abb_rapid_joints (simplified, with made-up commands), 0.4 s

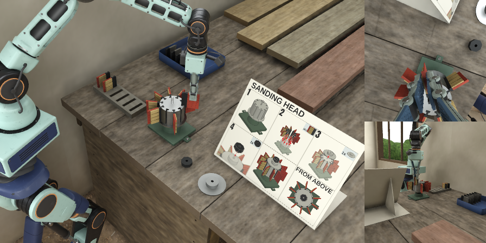R joints 19 48 -46 77 36 70 2, 445 -413 182, 1 1 -100, -93 -36 -1, 8. Torso joints 365. Base. Camera -578 -928 1105, 65 35 -68, 50 -87 3
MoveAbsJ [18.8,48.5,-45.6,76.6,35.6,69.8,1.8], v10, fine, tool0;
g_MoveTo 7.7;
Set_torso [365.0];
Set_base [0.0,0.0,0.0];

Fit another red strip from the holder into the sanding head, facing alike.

MoveAbsJ [18.9,49.1,-45.1,77.1,36.0,68.7,1.6], v10, fine, tool0;
g_MoveTo 0.0;
